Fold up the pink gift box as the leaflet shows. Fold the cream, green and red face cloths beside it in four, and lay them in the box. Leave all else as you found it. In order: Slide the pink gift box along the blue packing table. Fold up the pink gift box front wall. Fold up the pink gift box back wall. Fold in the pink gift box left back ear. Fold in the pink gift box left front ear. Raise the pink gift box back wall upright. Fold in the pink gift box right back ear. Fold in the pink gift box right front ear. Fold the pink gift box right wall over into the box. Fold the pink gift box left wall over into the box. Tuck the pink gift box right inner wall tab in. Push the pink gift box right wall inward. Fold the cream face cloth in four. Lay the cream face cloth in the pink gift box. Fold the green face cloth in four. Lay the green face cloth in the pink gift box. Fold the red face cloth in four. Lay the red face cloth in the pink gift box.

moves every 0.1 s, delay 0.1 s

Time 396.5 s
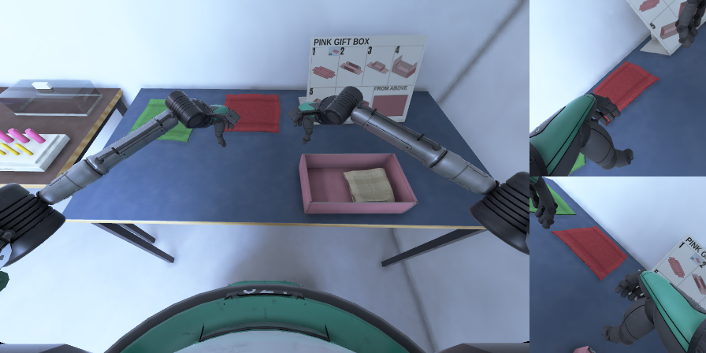C556 R527614369493599508478490597060t515509624i521584625m504584626r487585621l472587609e595568278 L470614369508599509479510403060t515491624i521415625m504416625r487416622l472413609e405571276 E500552

L500499499
hold
hold
hold
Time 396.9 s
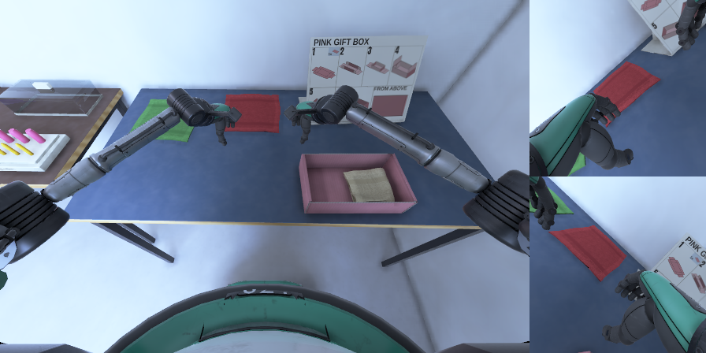C556 R527613369493599509479490597060t515509624i521584625m504584626r487585621l472587609e595568279 L470614369508599509480510403060t515491624i521415625m504416625r487416622l472413609e405571276 E500552

R500501501
hold
hold
hold
B500501500
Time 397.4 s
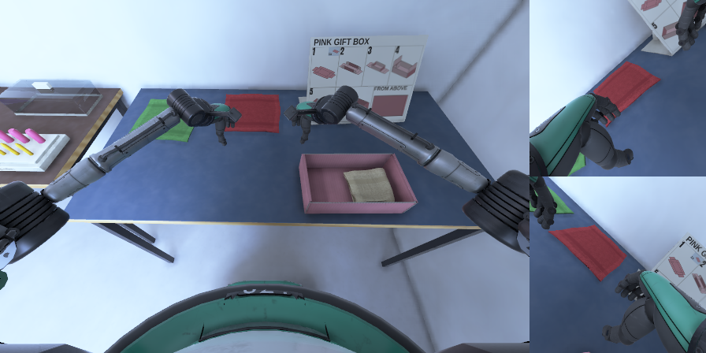C556 R527614370493599509479490597060t515509624i521584625m504584626r487585621l472587609e594568279 L470614369508599509480511403060t515491624i521415625m504416625r487416622l472413609e405571276 E500552

B502508500
B504518500
B505528500
B506537501
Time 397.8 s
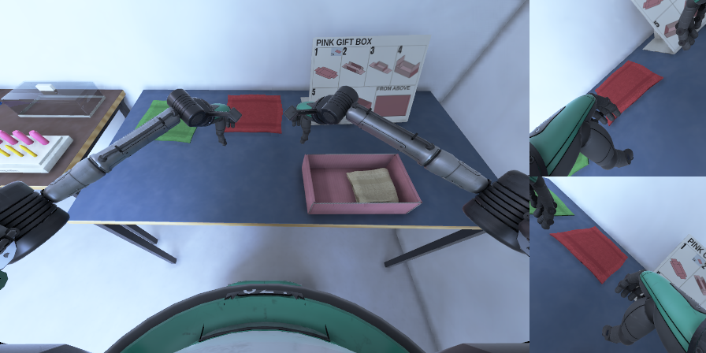C556 R527614370493599509479490597060t515509624i521584625m504584626r487585621l472587609e593568279 L469614369507599509480510403060t515491624i521415625m504416625r487416622l472413609e404571276 E500552

B508545501
B510552501
B511558500
B512563500
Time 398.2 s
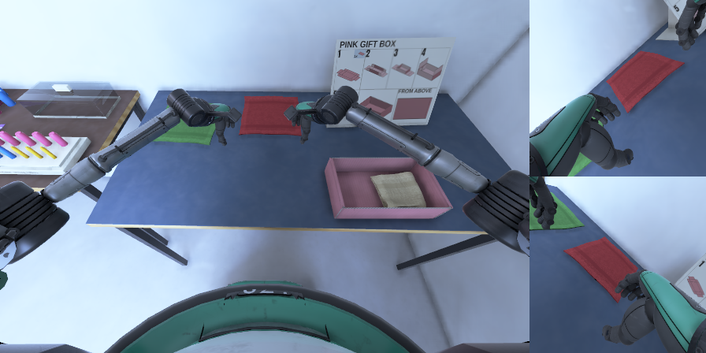C556 R527614370493599509479490597060t515509624i521584625m504584626r487585621l472587609e594568279 L470614369508599509480511403060t515491624i521415625m504416625r487416622l472413609e405571276 E500552

B513566501
B513568501
B513569501
B512568501
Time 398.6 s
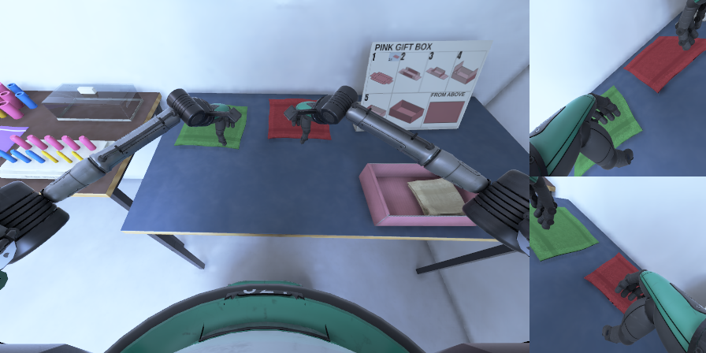C556 R527614370493599509478490597060t515509624i521584625m504584626r487585621l472587609e595568279 L470614369508599509480511403060t515491624i521415625m504416625r487416622l472413609e405571276 E500552

B512565501
B512562501
B511558501
B510552501
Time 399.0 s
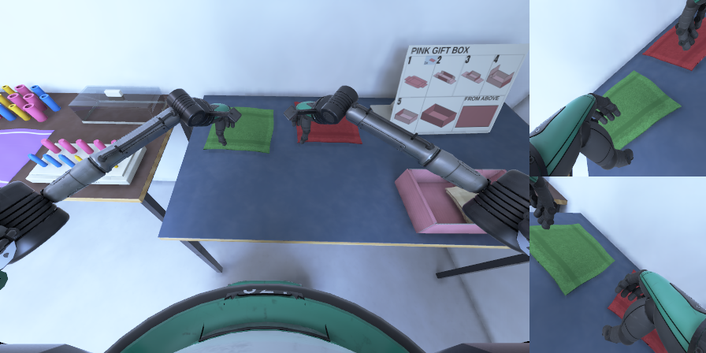C556 R527614370493599509478490597060t515509624i521584625m504584626r487585621l472587609e595568279 L470614369508599509480511403060t515491624i521415625m504416625r487416622l472413609e406571276 E500552

B508544500
B507536500
B505527500
B503518500
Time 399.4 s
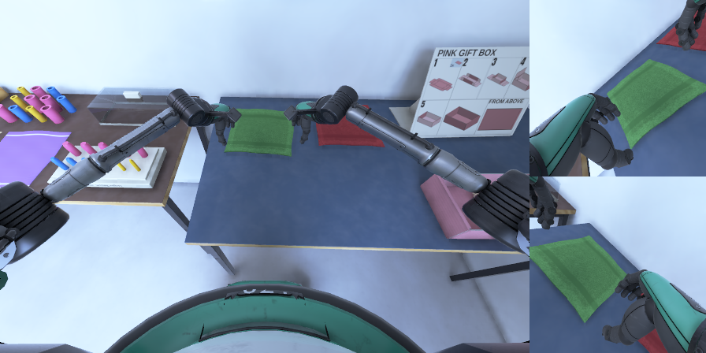C556 R528614370493599509478490597060t515509624i521584625m504584626r487585621l472587609e595568279 L470614369508599509480511403060t515491624i521415625m504416625r487416622l472413609e406571276 E500552

hold
hold
hold
hold
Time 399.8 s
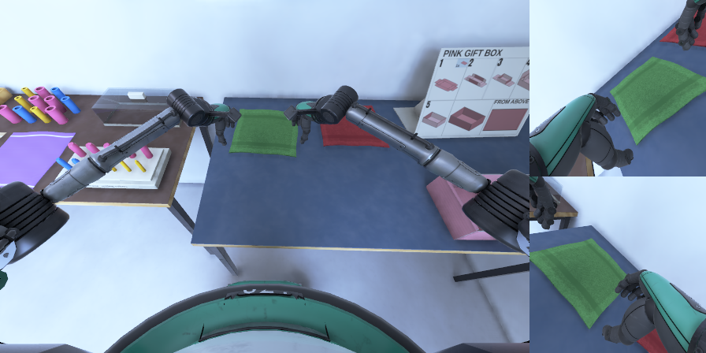C556 R527614370493599509479490597060t515509624i521584625m504584626r487585621l472587609e594568279 L470614369508599509480511403060t515491624i521415625m504416625r487416622l472413609e405571276 E500552

hold
hold
R499499500
hold
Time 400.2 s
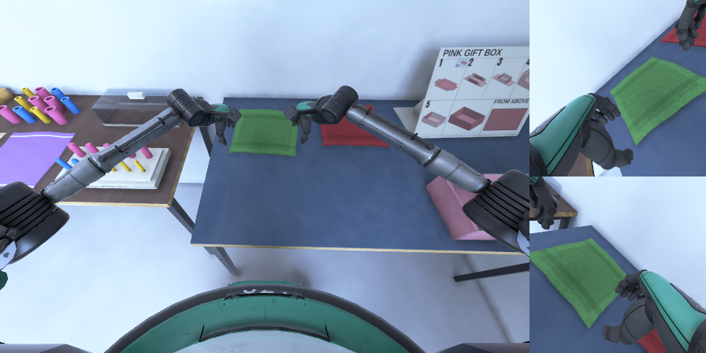C556 R527614370493599509478490597060t515509624i521584625m504584626r487585621l472587609e595568279 L470614369508599509480511403060t515491624i521415625m504416625r487416622l472413609e406571276 E500552

Re502503501 L501498500e499504501
R501499500e503507502 Le498507502
R500499500e503509503 Le497509503
Re503509504 L500498500e496509504
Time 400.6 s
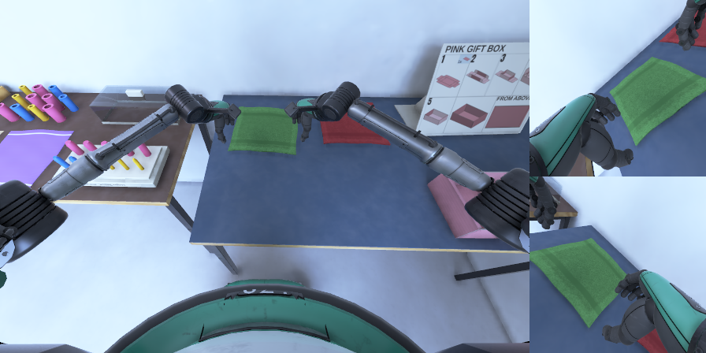C557 R527610369493599509479490597060t515509624i521584625m504584626r487585621l472587609e595567279 L470610368508599509480511403060t515491624i521415625m504416625r487416622l472413609e404571276 E500552

Re504511504 Le496511505
Re504513505 Le496514505
Re504515506 L500498500e496515506
R500498500e504516506 Le496516507
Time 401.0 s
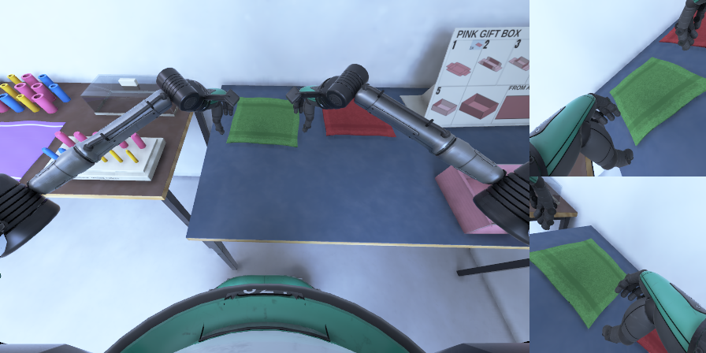C558 R527602366493599509479490597060t515509624i521584625m504584626r487585621l472587609e597565278 L470602365508599509480511403060t515491624i521415625m504416625r487416622l472413609e403568275 E500552

Re504516507 Le496516508
Re504516508 Le497517508
Re504517508 Le497517509
Re503517508 Le497517509
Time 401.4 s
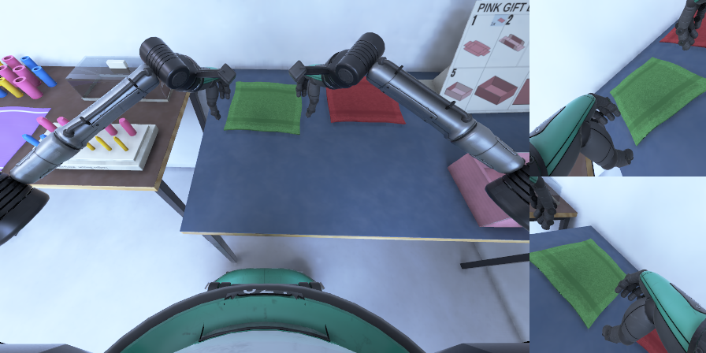C561 R528591362493599509479490597060t515509624i521584625m504584626r487585621l472587609e599561277 L470591361508599509480511403060t515491624i521415625m504416625r487416622l472413609e401565274 E500552

Re503517509 Le498517509
Re502517509 Le498517510
Re502518510 Le498518510
R500499500e502518510 Le499518511
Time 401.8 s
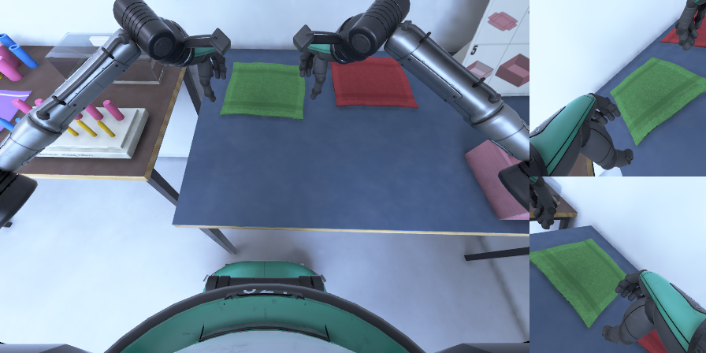C563 R527580357493599509479490597060t515509624i521584625m504584626r487585621l472587609e600558276 L470580357508599509480511403060t515491624i521415625m504416625r487416622l472413609e400561274 E500552

Re502516510 L500500500e499516511
R500500500e501513508 Le499514509
Re500511507 Le500511508
Re500509505 L501499500e500509506
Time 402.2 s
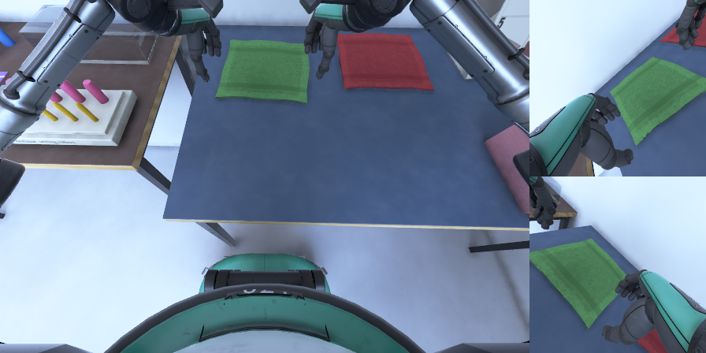C566 R528571353493599509479490597060t515509624i521584625m504584626r487585621l472587609e600554276 L470571352508599509480511403060t515491624i521415625m504416625r487416622l472413609e400558274 E500552

R500501499 L501501500e500507505
L501501500e500505503
hold
hold
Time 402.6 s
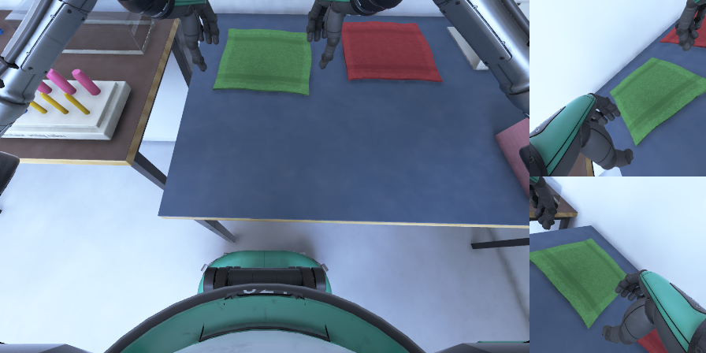C567 R528568352493599509479490597060t515509624i521584625m504584626r487585621l472587609e600553275 L470568351508599509480511403060t515491624i521415625m504416625r487416622l472413609e400557274 E500552

hold
hold
hold
R499508513499502500500 L503508516499501500500
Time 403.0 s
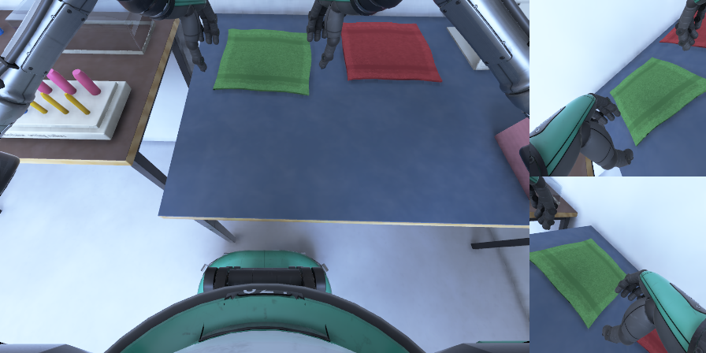C566 R528568352493599509479490597060t515509624i521584625m504584626r487585621l472587609e600553276 L470568351508599509480511403060t515491624i521415625m504416625r487416622l472413609e400557274 E500552

R499515526498504500500 L506514531498502501500
R499518532497505500500 L508517538497502501500
R499518532497506500500 L508517539497501501500
R499517530497506500500 L508517538498501501500
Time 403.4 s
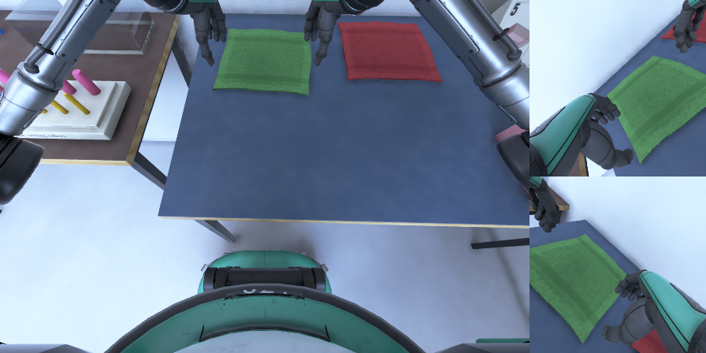C567 R527575364494600505485494599060t515509624i521584625m504584626r487585621l472587609e593555280 L473575365507600505477506403060t515491624i521415625m504416625r487416622l472413609e409557281 E500552

R499516530498506500500 L508517537499502501500
R499517531498506500500 L508516537499502500500
R499517529498505499500 L507516536498501500500
R499516521 L505516525
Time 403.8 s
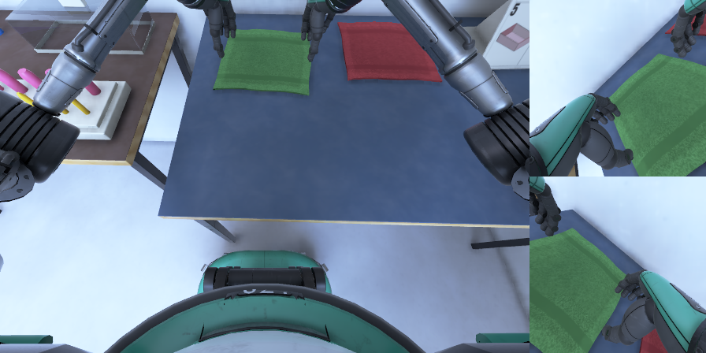C567 R527582376494600501493499600060t515509624i521584625m504584626r487585621l472587609e583554286 L476582381506600501475502403060t515491624i521415625m504416625r487416622l472413609e422555288 E500552

R499515512 L503515513
R499514507 L501514507
R499513505 L500513506
R500511503 L500511504
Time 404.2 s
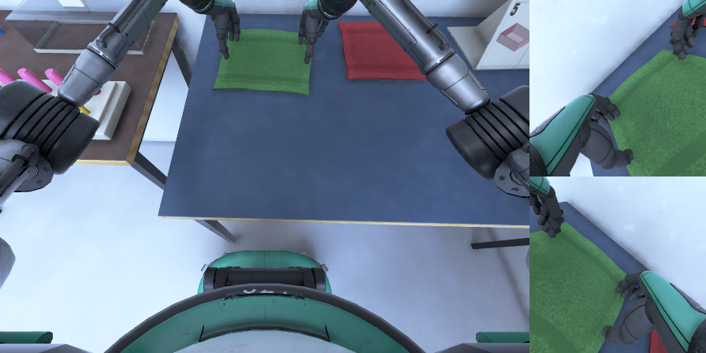C566 R526588381495600501494499600060t515509624i521584625m504584626r487585621l472587609e580555287 L477588386506600501475502403060t515491624i521415625m504416625r487416622l472413609e426555289 E500552

R501508501 L500508502
R500506500 L500506500
R500505500e501499500 L500505499
hold
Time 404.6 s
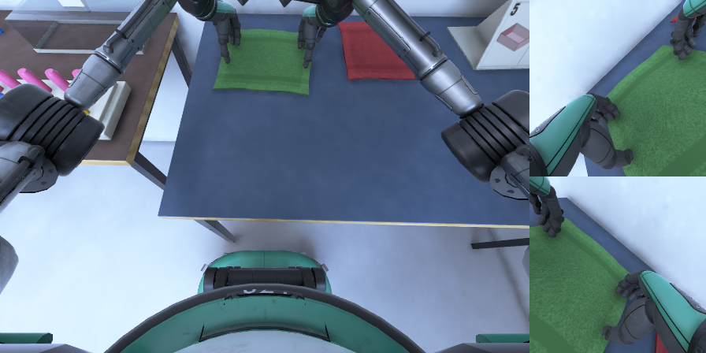C566 R526592381495600501494498600060t515509624i521584625m504584626r487585621l472587609e580556287 L477591386506600501475502403060t515491624i521415625m504416625r487416622l472413609e426556289 E500552

R500500500 L500501500
hold
hold
L500500500500501500500
Lt500499500
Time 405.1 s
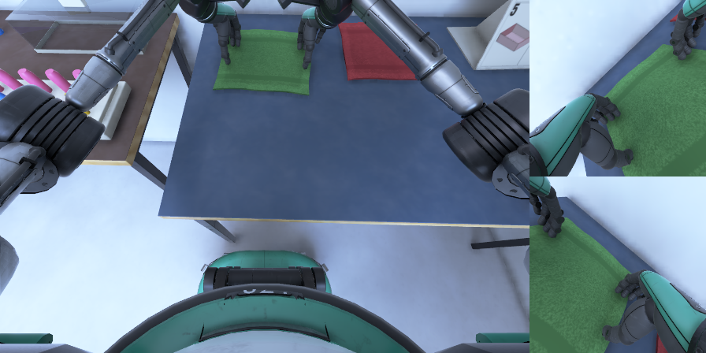C566 R526592381495600501494498600060t515509624i521584625m504584626r487585621l472587609e580556287 L477591386506600501475503403060t515491624i521415625m504415625r487416622l472413609e426556289 E500552

R500501500 L500501500t500499501
R500503500 L500503500
R500503500 L500504499
hold
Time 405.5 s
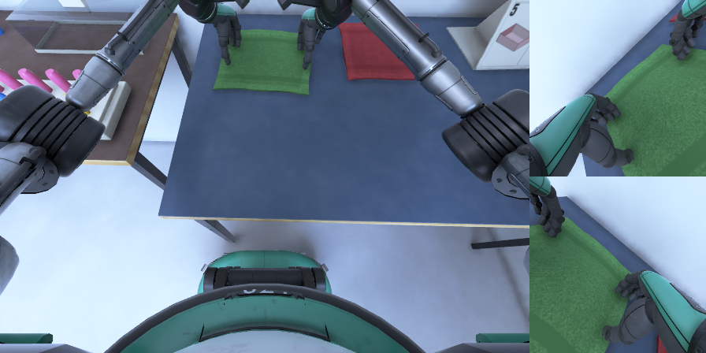C566 R526592381495600502494498600060t515509624i521584625m504584625r487585621l472587609e580556287 L477591386506600501474503403060t515491625i521415625m504416625r487416622l472413609e427556289 E500552

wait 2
Rt500506500i500495500m500495500r500495500l500495500 Lt500497499i500506500m500505500r500505500l500505500
R500503500
R500503500501501500500i500495500m500495500r500495500l500496500 Lt500496500i500506500m500505500r500505500l500505500
Rt500505500i500495500m500495500r500495500l500496500 Lt500495500i500505500m500505500r500505500l500505500
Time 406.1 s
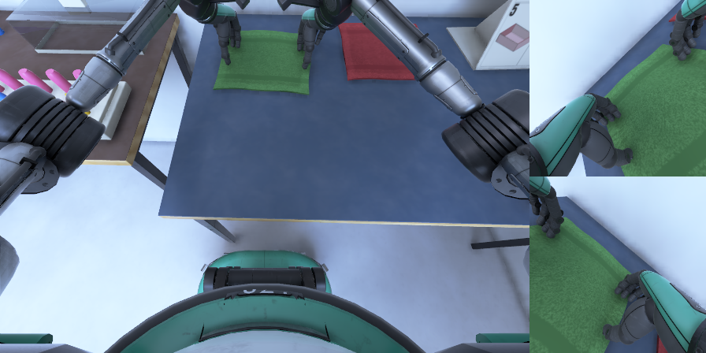C566 R526592381495600502494498600053t515512624i521580625m504581625r487581621l472582609e580556287 L477592386506600501474503403054t515489624i521420625m504419625r487420622l472418609e427556289 E500552

R501503500500500500500i500495500m500495500r500495500l500495500 Lt500495500i500505500m500505500r500505500l500505500
Ri500495500m500495500r500495500 Li500504500m500505500r500505500l500505500
Rt500505500i500496500m500495500r500495500l500495500 Lt500495500i500504500m500505500r500505500l500505500
Ri500496500m500495500r500496500l500495500 Li500504500m500504500r500505500l500505500
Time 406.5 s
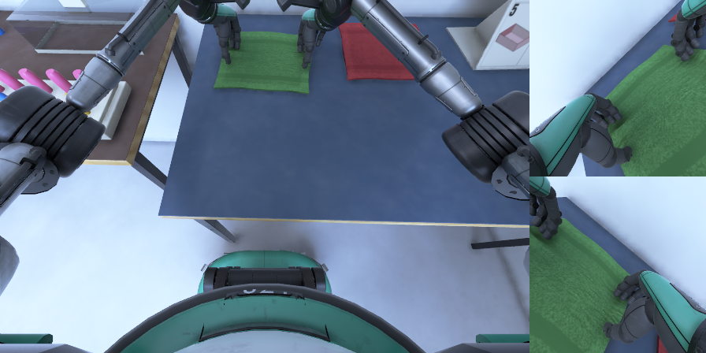C566 R526592381495600502494497600046t515514624i521574625m504576625r487575621l472577609e580556287 L477591386506600501474503403046t514486624i521426625m504424625r487426622l472424609e427556289 E500552

R500503500t500505500i500496500m500495500r500496500l500495500 Lt501495500i500504500m500504500r500505500l500505500
Rt500505500i500496500m500495500r500496500l500495500 Lt501495500i500504500m500504500r500505500l500505500
Rt500506500i500496500m500495500r500496500l500495500 Lt501495500i500504500m500504500r500505500l500505500
Rt501506500i500496500m500495500r500496500l500495500 Lt500495500i500504500m500504500r500505500l500505500
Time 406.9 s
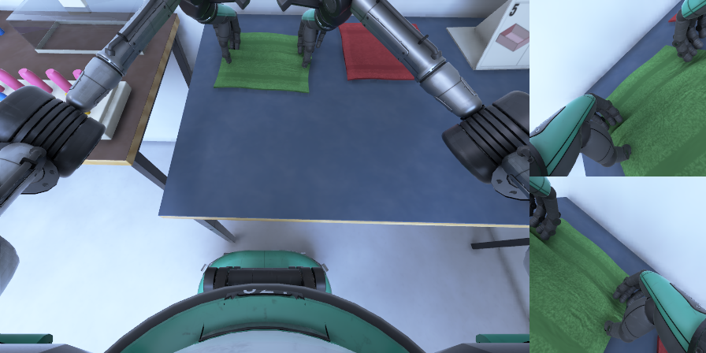C566 R526592381495600502494497600037t514517625i521569625m504570625r487569621l472571609e580556287 L477591386506600501474503403038t515483624i521431625m504428625r487432622l472430609e427556289 E500552

Rt501506500i500496500m500495500r500496500l500495500 Lt500495500i500504500m500504500r500505500l500505500
Rt500506500i500496500m500495500r500496500l500495500 Lt500494500i500504500m500504500r500505500l500505500
Rt500507500i500496500m500495500r500496500l500494500 Lt500494500i500504500m500504500r500505500l500505500
Rt500507500i500496500m500495500r500496500l500494500 Lt500494500i500504500m500504500r500505500l500505500
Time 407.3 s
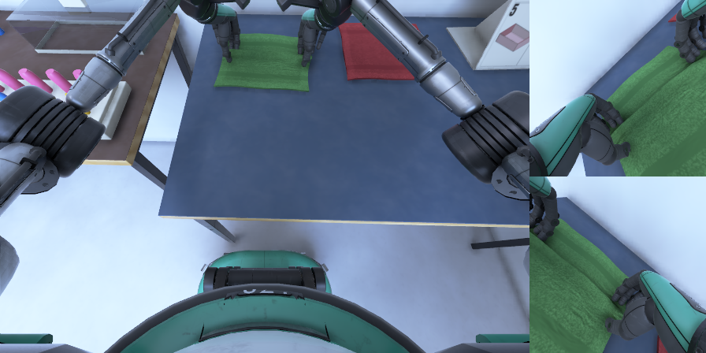C566 R526592381495600502494497600027t515523625i521564625m504565625r487564621l472564609e580556287 L477591386506600501474503403029t515479624i521435625m504433625r487438622l472437609e427556289 E500552

Rt500507500i500496501m500495500r500496500l500494500 Lt500494500i500504500m500504500r500505500l500505500
Rt500507499i500496500m500495499r500496500l501494500 Lt500494500i500504500m500504500r500506500l500505500
Rt500508500i500494500m500494500r500496500l501494500 Lt500493500i500505500m500504500r500506500l500505500
Ri500494500r500496500l500494500 Lt500493500i500505500m500504501r500506500l500506500
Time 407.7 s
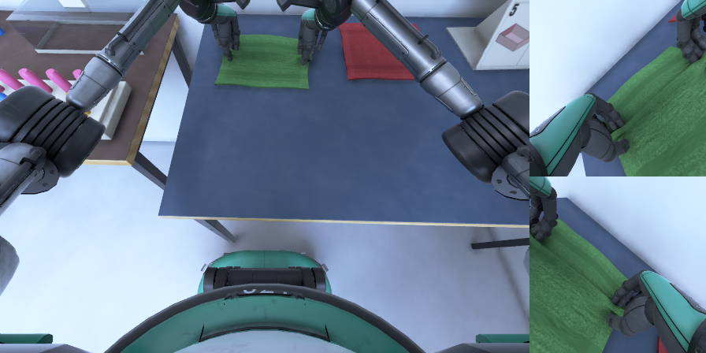C566 R526592381495600503494497600014t515530625i521559626m504559625r487559621l472556609e580557287 L477591386506600501474503403020t515474625i521440625m504437625r487445622l472443609e427556289 E500552

Rt500506500i500494500m500495500r500496500l500494500 Lt500492500i500506500m500504501r500506500l500506500
Rt500509499i500493499m500494499r500496500 Lt500492500i500506500m500505500r500505500l500505500
Rt500504499i500493499m500498499r500495500 Lt500491499i500507499m500506499
Ri500493499r500495500 Lt500495499i500508499m499507499
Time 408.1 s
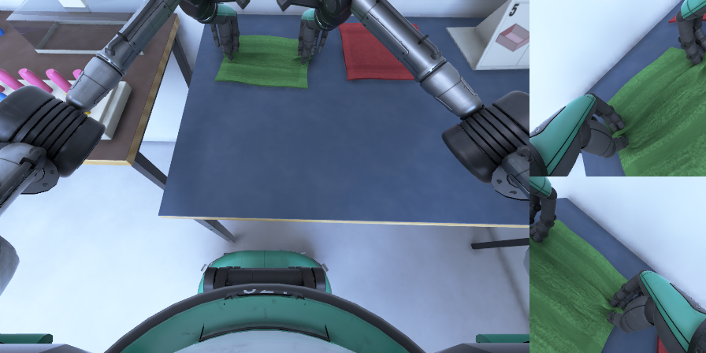C566 R526592381495600503494497600008t515532626i521553626m504557627r487554621l472550610e580556287 L477591386506600501474503403012t515470626i521444627m505441626r487452622l472450610e427556289 E500552

Rt500512497i500495498m500495498r500494500 Li500508498
Rt501520494i499492496m500493497 Li499504499m500506500
Rt502528490i499489495m500491497 Lm500507499
Rt502528490i499489495 Lt501493499i499503499m500502499
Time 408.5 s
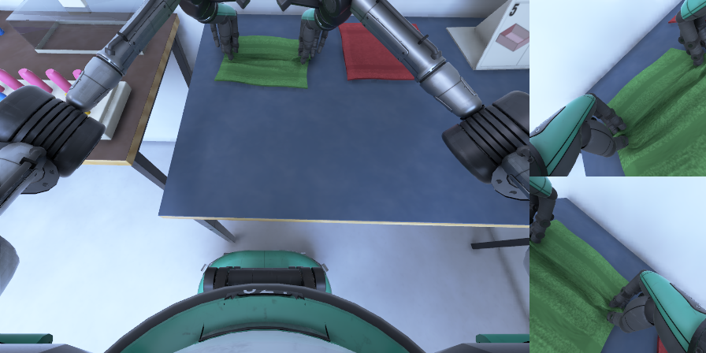C566 R526592381495600503494497600006t516532626i521550626m504556626r487548622l472549609e580557287 L477591386506600502474503403009t515470626i521447626m504446627r487453622l472451609e427556289 E500552

Rt502528490i499489495 Lt501484496i499509497m501503498
Ri498488495m501492497 Lt502476492i499513495m501505496
R501502500t501528490 L498503500t503471490i499516494m501507497
R501500500 L499500501
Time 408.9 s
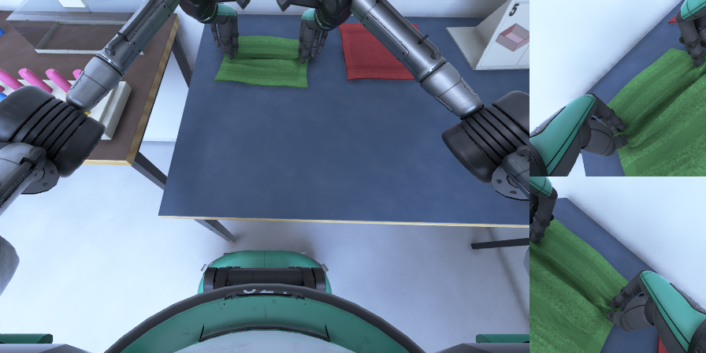C566 R526592381495600503494497600004t516533625i520551626m504555626r487547621l472549609e580557287 L478591386506600501474503403004t514466625i521449626m504446626r487453622l472451609e427556289 E500552

R502497500 L499498501
R502495500t502526490 L499496500t503474490m500509496
R502494500 L498494499
R501494500 L498493499t502473490
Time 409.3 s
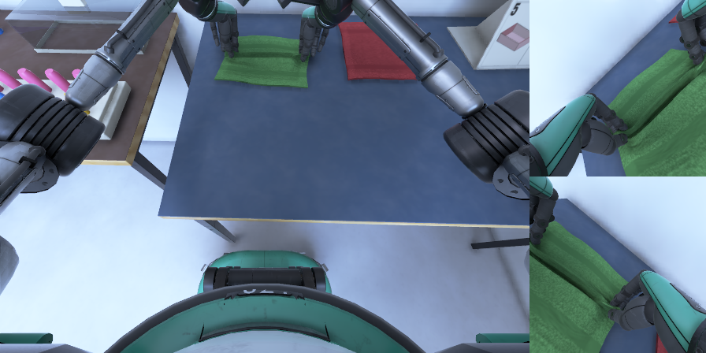C567 R526590381495600502494497600003t516536625i519553626m504556627r487547621l472549609e580556287 L478590386506600501474503403002t515466625i524450626m504446626r487453622l472451609e426556289 E500552

R501491499 L499489498501499500500
R501487497501500500500 L499483495502499500500e491495499
R502482495502500500500 L499479493502499500500i496514494m501509496
R501480494502500500500 L499477492502498500500
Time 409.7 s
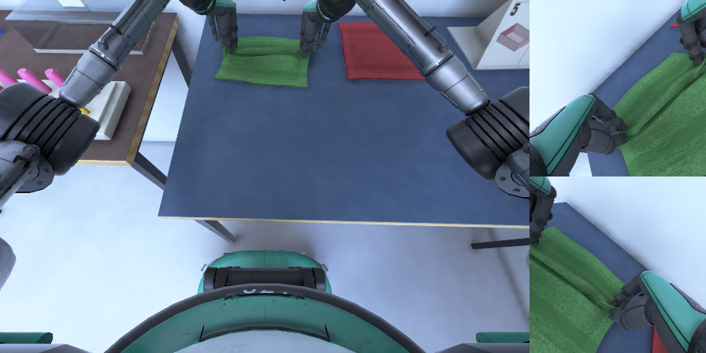C566 R526586380494600504494496600003t516536625i519553626m504556627r487547621l472549609e581555287 L477585385506600503475504403002t515465625i524450626m504446626r487453622l472451609e424554289 E500552

R501480495502500500500 L499478492502498500500
R502480495502499500500 L499478493503499499500
R502479495502499500500 L499478493503499499500
R501478495502500500500 L499477492502498500500
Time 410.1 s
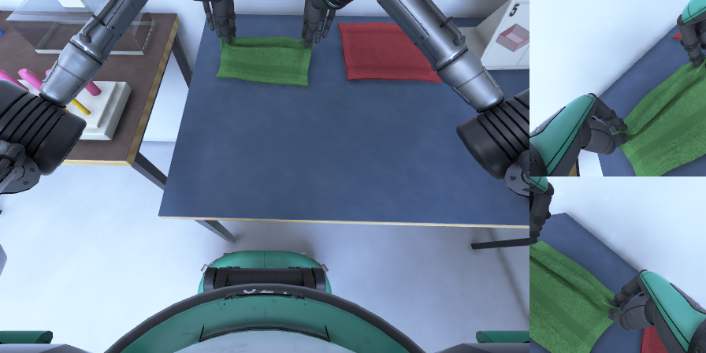C566 R526578378494600507493493600003t516536625i519554626m504556627r487547621l472549609e584553286 L477576382507599507478508403002t515465625i523450626m504446627r487453622l472451609e420554288 E500552

R501479493503500500500 L499480490502498500500
R502481490503499500500 L499484486502498500500
R502482486502498500500 L499488483
R502482483502498500500e513495495 L500488483501499500500
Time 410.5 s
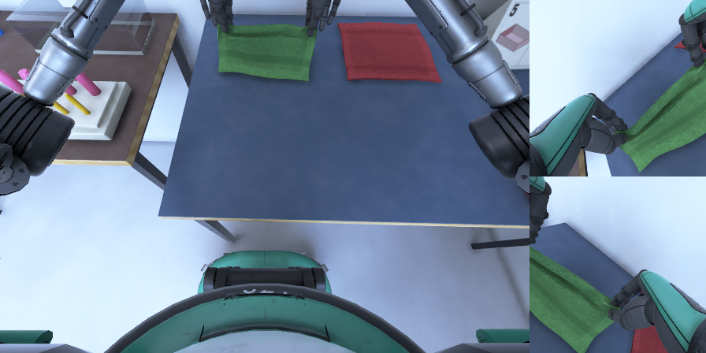C566 R526569375494599511492489599003t516537625i519554626m504556627r487547621l472549609e587552285 L477568377507599510481511403002t515465625i523449626m504445627r487453622l472451609e417553287 E500552

R501484480502498500500e514496494 L499488483502499500500
R501486479e514498493 L499488482502498500500
R502491478501498500500 L500491479
R502496477502498500500 L500496475501499499500
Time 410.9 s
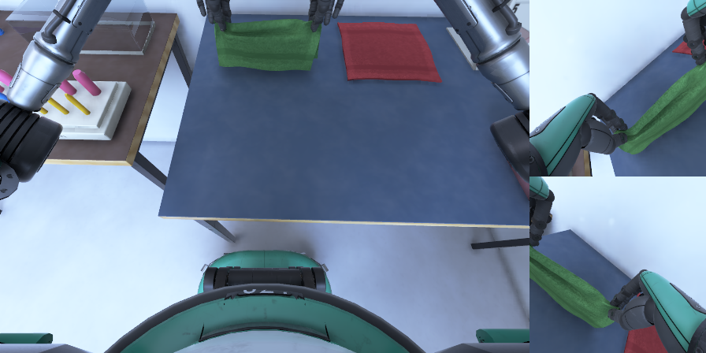C566 R527563367493599513490486599003t516537625i519554627m504556627r487547621l472549609e593551282 L477563369507599513483514403002t515465625i523449626m504445627r487453622l472451609e413554285 E500552

R502499475502499500500 L500499472502498500500e484504489
R502499475502499500500 L500500470502498500500
R502499475502498500500 L500500470502499500500
R502500475 L500500471502499500500
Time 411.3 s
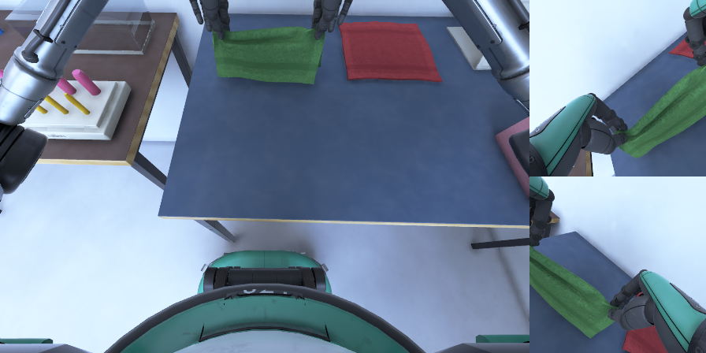C566 R527562356493598517488482598003t516537625i519554627m504556627r487547621l472549609e599553277 L478562358508598516485517403002t515464625i523449626m504445627r487453622l472451609e407556280 E500552

R501500482501499500500 L500500478501499500500
R501500492 L499500489
R501500498
hold
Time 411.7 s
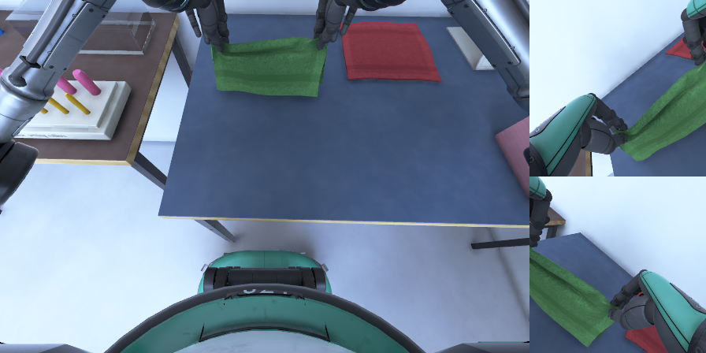C566 R527562350492598518486481597003t516537625i519554627m504556627r487547621l472549609e601553275 L478562350508598518486519403002t515464625i523449626m504445627r487453622l472451609e405557278 E500552

hold
hold
hold
hold
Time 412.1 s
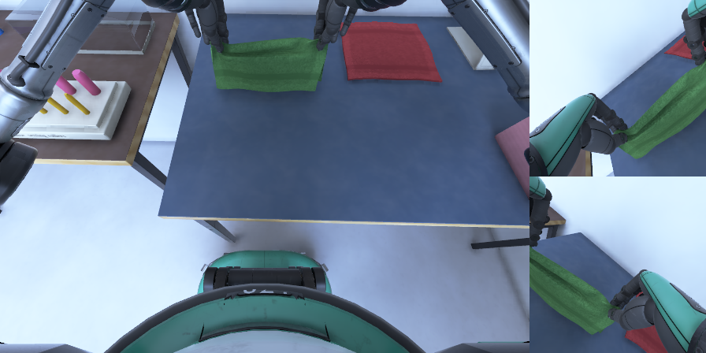C566 R527563350492598518486481597003t516537625i519554627m504556627r487547621l472549609e601553275 L478562350508598518486519403002t515464625i523449626m504445627r487453622l472451609e405557278 E500552

hold
hold
hold
hold
